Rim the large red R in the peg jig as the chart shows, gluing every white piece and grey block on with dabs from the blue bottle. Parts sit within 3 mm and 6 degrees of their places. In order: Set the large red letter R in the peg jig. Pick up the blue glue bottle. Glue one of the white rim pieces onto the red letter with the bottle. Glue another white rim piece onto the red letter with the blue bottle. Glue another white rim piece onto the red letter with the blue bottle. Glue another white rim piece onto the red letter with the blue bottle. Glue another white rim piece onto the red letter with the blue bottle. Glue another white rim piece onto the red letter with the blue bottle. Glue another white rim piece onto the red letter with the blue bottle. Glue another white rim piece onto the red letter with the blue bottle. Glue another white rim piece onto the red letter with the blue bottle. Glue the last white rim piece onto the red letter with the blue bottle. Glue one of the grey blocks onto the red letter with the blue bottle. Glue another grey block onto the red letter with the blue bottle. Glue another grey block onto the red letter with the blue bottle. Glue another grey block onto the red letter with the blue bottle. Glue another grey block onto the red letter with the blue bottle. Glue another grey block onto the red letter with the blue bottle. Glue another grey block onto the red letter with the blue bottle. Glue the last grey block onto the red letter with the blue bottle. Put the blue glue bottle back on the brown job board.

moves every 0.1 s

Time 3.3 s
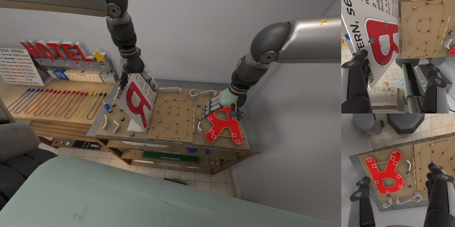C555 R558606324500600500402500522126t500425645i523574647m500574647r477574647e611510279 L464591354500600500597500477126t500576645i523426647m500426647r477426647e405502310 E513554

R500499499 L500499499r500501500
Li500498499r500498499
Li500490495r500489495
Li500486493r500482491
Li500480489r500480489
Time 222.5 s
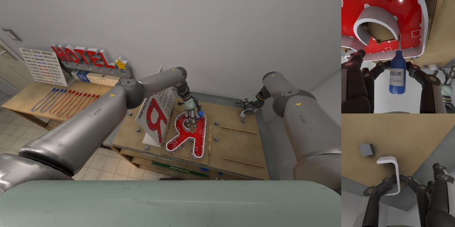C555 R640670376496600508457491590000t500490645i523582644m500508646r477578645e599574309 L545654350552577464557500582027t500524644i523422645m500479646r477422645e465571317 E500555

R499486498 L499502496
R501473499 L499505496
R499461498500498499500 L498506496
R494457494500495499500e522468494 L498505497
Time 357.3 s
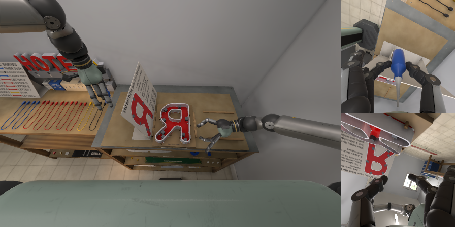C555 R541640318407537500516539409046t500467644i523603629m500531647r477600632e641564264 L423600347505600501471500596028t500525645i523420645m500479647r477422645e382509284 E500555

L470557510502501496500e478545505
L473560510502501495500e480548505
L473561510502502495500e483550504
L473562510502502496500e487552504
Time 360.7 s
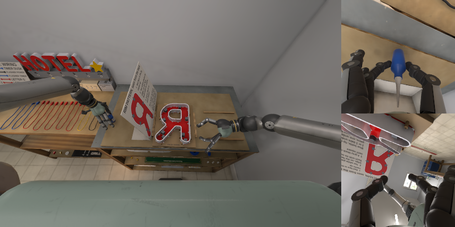C555 R541640318407537500516539409046t500467644i523603629m500531647r477600632e641564264 L398665359521598506476500597028t500525645i523420645m500479647r477422645e373554290 E500555

hold
L500499498
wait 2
L500500499t500493498m500510497
Lt500498499m500503499
Lt500501500m500499500
hold
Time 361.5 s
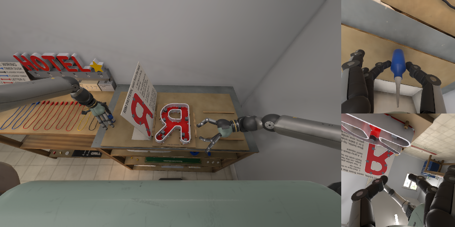C555 R541640318407537500516539409046t500467644i523603629m500531647r477600632e641564264 L398665358521598506476499597032t500526645i523420645m500477647r477422645e373554290 E500555

Lt500501500
Lt500501500m500499500
Lt500503500m500497500
L500496499t500508500i500492496m500492500r500492496
L500486499i500487492r500486492
L500474499t500504500i500487492r500485491
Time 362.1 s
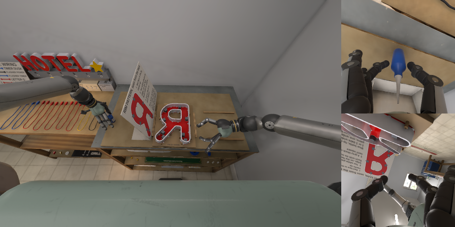C555 R541640318407537500516539409046t500467644i523603629m500531647r477600632e641564264 L398663358521598506476500597043t500531645i523414642m500471647r477416642e373553289 E500555

L500464499i500489492m500498500r500487491
L501456499i500489492r500488491
L501453498499500500500i500491493r500491493
L500455495r500494495
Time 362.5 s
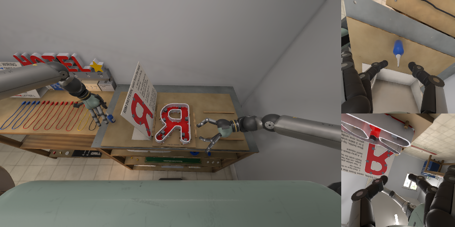C555 R541640318407536500516539409046t500467644i523603629m500531647r477600632e641564264 L398645358520598506476500597046t500533645i523400632m500469647r477401632e370546286 E500555

L501462481r500497497
L501472466i500499499
L500482465e486495473
L500488471
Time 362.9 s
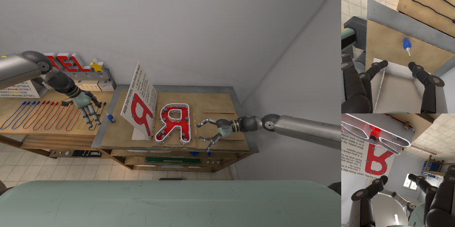C555 R541640318407536500516539409046t500467644i523603629m500531647r477600632e641564264 L398632347520598505476500597046t500533645i523399630m500469647r477398629e364542274 E500555

L501494484i500498498
Li500498498
hold
hold
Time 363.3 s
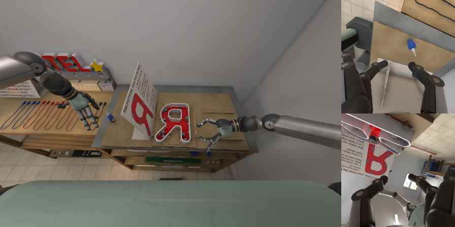C555 R541640318407537500516539409046t500467644i523603629m500531647r477600632e641564264 L398631344520598505476500597046t500533645i523399631m500469647r477398629e362542271 E500555

hold
hold
hold
hold
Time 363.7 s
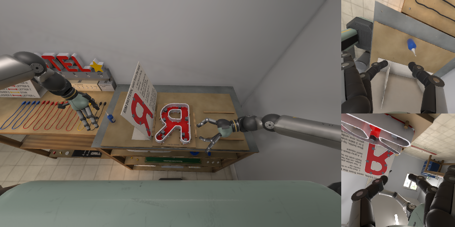C555 R541639318407537500516539409046t500467644i523603629m500531647r477600632e641564264 L398631344520598505476500597046t500533645i523399631m500469647r477398629e362542271 E500555

hold
hold
hold
hold
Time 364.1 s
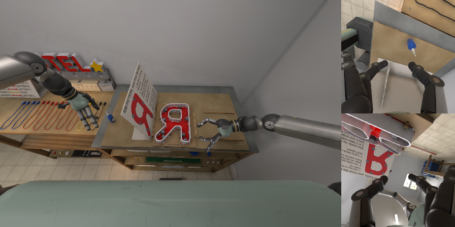C555 R541640318407537500516539409046t500467644i523603629m500531647r477600632e641564264 L398631344520598505476500597046t500533645i523399631m500469647r477398629e362542271 E500555

hold
hold
hold
hold
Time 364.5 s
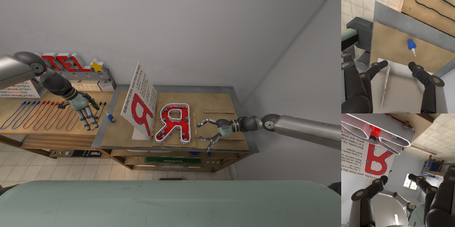C555 R541640318407537500516539409046t500467644i523603629m500531647r477600632e641564264 L398631344520598505476500597046t500533645i523399631m500469647r477398629e362542271 E500555

done
